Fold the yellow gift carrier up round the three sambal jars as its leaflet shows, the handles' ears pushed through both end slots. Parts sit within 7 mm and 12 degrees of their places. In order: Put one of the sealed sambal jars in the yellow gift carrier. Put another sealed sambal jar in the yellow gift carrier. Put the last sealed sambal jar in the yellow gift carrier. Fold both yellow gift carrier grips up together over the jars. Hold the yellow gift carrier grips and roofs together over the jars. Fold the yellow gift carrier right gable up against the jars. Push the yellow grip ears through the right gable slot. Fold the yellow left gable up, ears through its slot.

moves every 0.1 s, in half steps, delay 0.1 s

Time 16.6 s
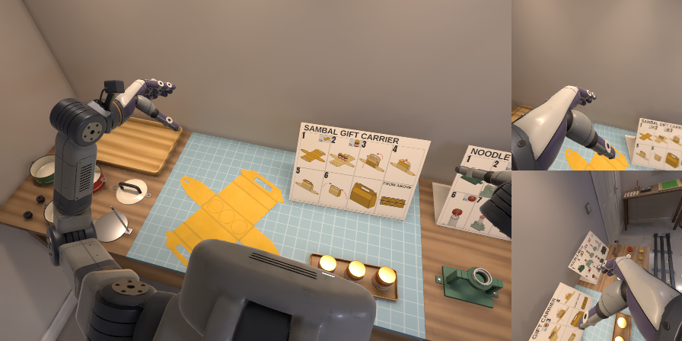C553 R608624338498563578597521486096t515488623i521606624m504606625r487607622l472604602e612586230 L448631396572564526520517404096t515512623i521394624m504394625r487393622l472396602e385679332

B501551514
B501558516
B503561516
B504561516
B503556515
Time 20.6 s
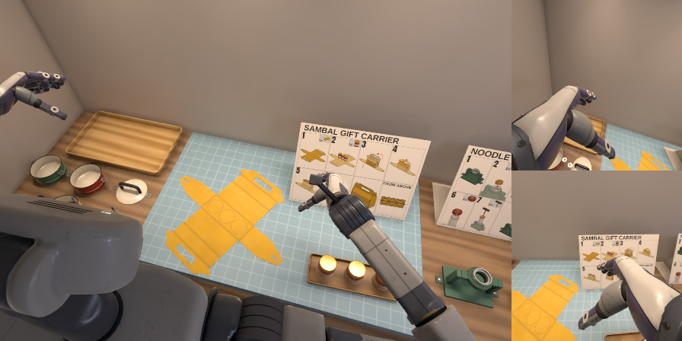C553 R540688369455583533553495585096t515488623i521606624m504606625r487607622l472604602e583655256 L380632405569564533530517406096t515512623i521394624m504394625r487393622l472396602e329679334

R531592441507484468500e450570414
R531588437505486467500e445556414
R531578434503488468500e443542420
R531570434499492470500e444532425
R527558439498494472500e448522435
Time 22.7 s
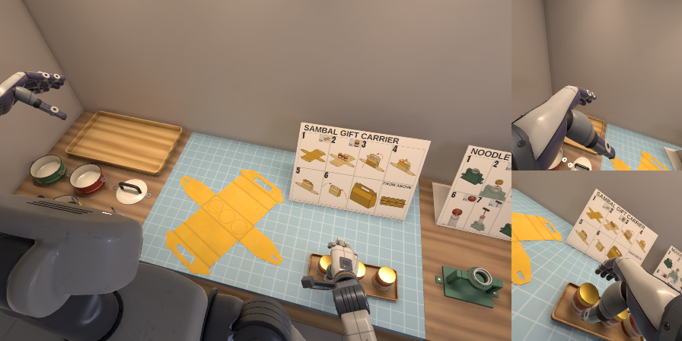C553 R555736340495596529526474593077t515501624i521593625m504593625r488593622l472594607e556682222 L380632405569564533530517406096t515512623i521394624m504394625r487393622l472396602e329679335

R498552506t500513500i500492500m500495500r500494500l500494502
R498544506t500504499i500493499m500490500r500490500l500490502
R499534504t500507500i500490500m500488500r500488500l500489501
R499518502t500496500i500495500m500489500r500494500l500496500
Ri500501500m500495500r500495500l500497499
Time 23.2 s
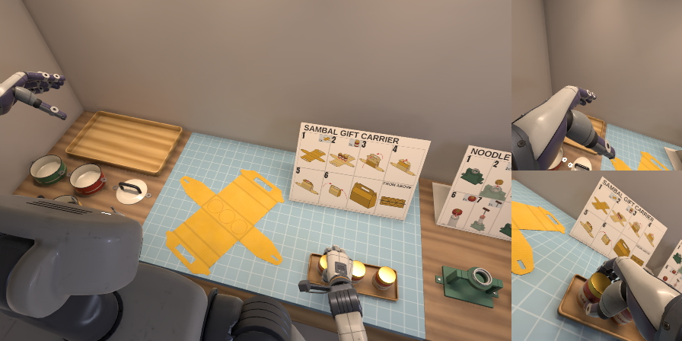C553 R555748342495596529526473593053t515513625i521580626m504581625r488581622l472582610e553689225 L380631405569564533530517406096t515512623i521394624m504394625r487393622l472396602e329679335

Rt500510499i500496500m500499500r500495500l500496500
R500502500t501526495i500487498m500495498r500496500
Rt503538490i499480496m500491497
Rt503536490i499480496m500489497
Rt503536489i499477495m501486497r500497500l500496500
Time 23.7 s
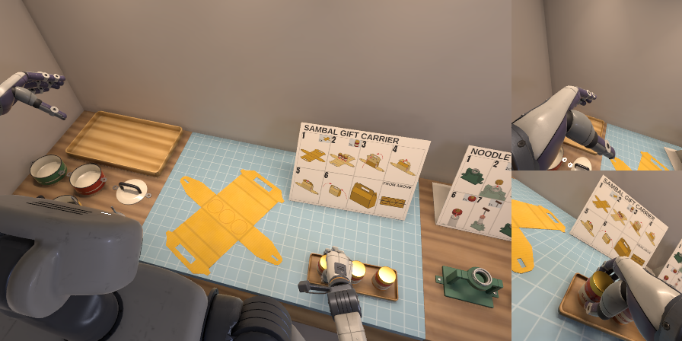C553 R555749341495596529526474593049t515516624i521579625m504580625r488576622l472578609e553689225 L380631405569564533530517406096t515512623i521394624m504394625r487393622l472396602e329679335

Rt502534491i499478496
Rt502529493i499481497m501487498
R502498501t501524495i500485498m500491499r500499500
Rt501518497i500488498m500493499
Rt500513498i500491499m501494499
Rt500510499i499492499m501495499
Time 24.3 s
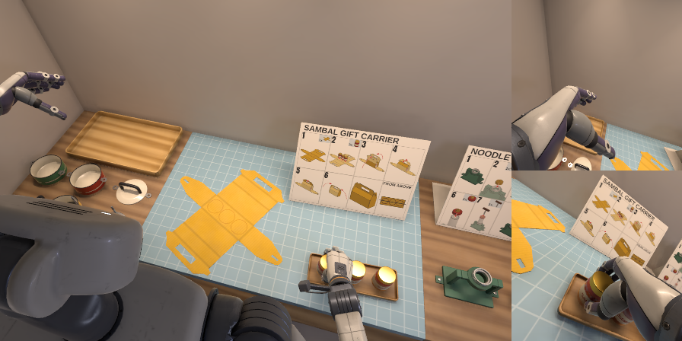C553 R555748342495596529526474593050t515514624i522579625m504580626r488573622l472574609e553689225 L380632405569564533530517406096t515512623i521394624m504394625r487393622l472396602e329679335

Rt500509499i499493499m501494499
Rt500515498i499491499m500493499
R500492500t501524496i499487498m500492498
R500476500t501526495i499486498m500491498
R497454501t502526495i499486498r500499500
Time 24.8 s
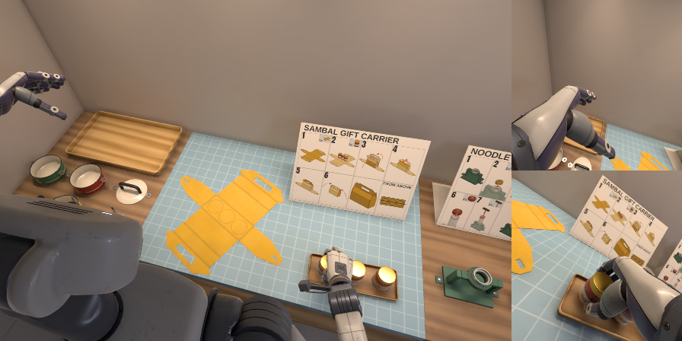C553 R555747342495596529526474593049t515514625i521578625m504579625r488573622l472574609e553688225 L380632405569564533530517406096t515512623i521394624m504394625r487393622l472396602e329679335

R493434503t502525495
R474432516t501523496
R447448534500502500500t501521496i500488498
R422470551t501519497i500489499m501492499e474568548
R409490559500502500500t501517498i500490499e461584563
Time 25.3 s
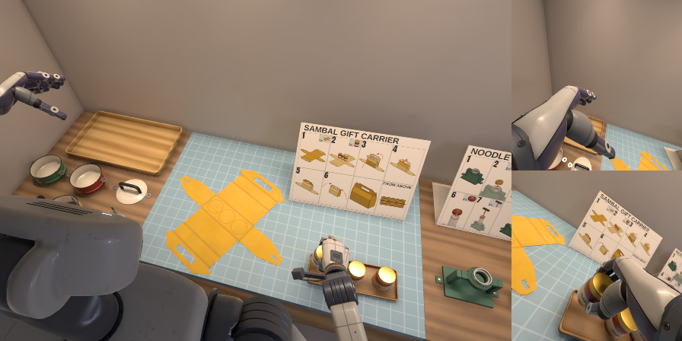C553 R546734348495596529527474593048t515515624i521578625m504579625r488572622l472574609e552692229 L381631405569564533530517406096t515512623i521394624m504394625r487393622l472396602e329679335

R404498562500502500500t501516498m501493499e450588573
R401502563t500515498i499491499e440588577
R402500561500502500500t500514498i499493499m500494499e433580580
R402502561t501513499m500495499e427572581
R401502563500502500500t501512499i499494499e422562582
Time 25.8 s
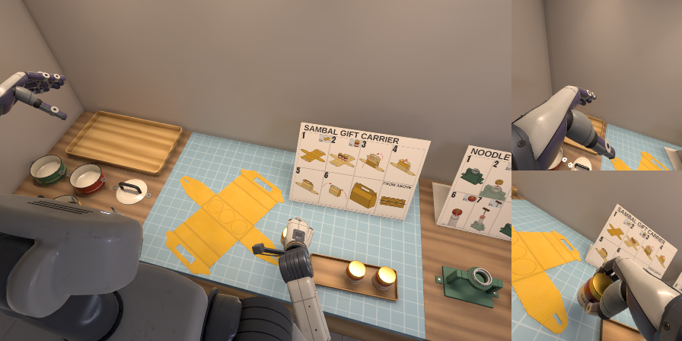C553 R521734363496596528529474592049t515514625i521577626m504578626r488572622l472574609e537713248 L380631405569564533530517406096t515512623i521394624m504394625r487393622l472396602e329679334

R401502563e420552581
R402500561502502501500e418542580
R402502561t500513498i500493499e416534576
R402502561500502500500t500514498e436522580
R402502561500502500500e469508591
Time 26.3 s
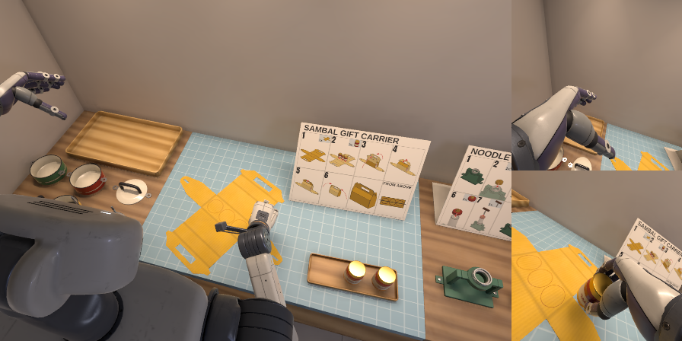C553 R499735378496596529530474592049t515514625i521577625m504578626r488572622l472574609e520723265 L380632405569564533530517406096t515512623i521394624m504394625r487393622l472396602e329679334

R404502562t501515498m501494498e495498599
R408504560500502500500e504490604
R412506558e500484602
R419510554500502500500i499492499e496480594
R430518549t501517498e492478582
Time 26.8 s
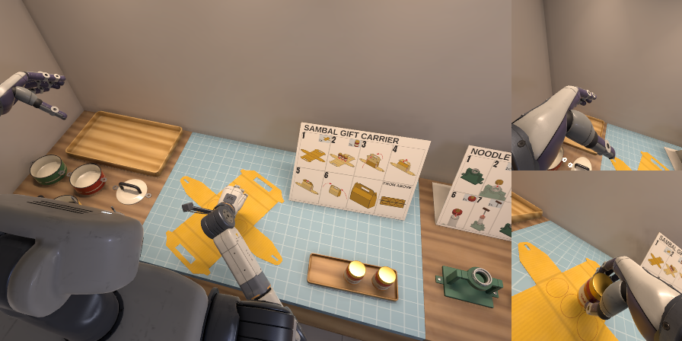C553 R474737394497596529532474591049t515514625i521577625m504578625r488572622l472574609e516721294 L380632405569564533530517406096t515512623i521394624m504394625r487393622l472396602e329679334

R442526545i499491499e481484562
R454530539e472490541
R465526529502500501500e471494524
R478516519
R490506508t501515498i499492499
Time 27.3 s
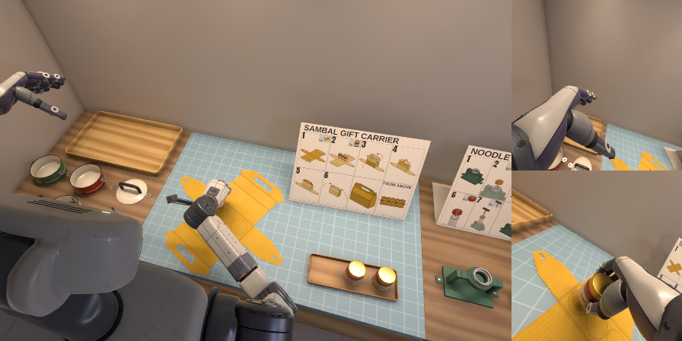C553 R463743403497596529532473591049t515514625i521577626m504578625r488572622l472574609e511718304 L380632405569564533530517406096t515512623i521394624m504394625r487393622l472396602e329679334

hold
hold
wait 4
R500500500
hold
hold
